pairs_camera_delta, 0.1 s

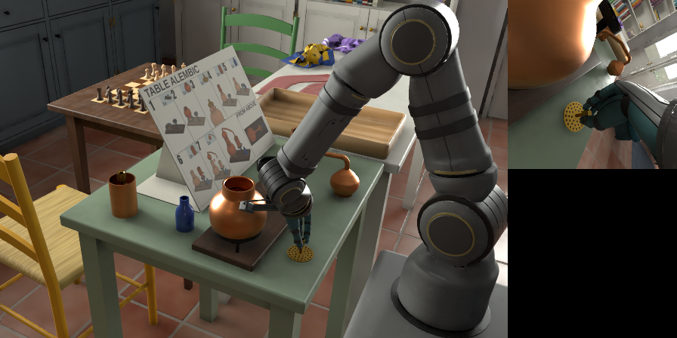R 95 141 1015, 12 90 43, 36 -44 82, 8, tips 13 27 105, 20 48 106, 6 47 106. Base. Camera 645, 4 -88 -48

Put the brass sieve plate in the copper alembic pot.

position x=+0 y=+0 z=+0 grip=-8 thumb thumb_x=+1 thumb_y=+10 thumb_z=-3 index index_x=-1 index_y=-5 index_z=-2 middle middle_x=-1 middle_y=-2 middle_z=-2 | base forward=+0 left=+0 turn_left=+0.0
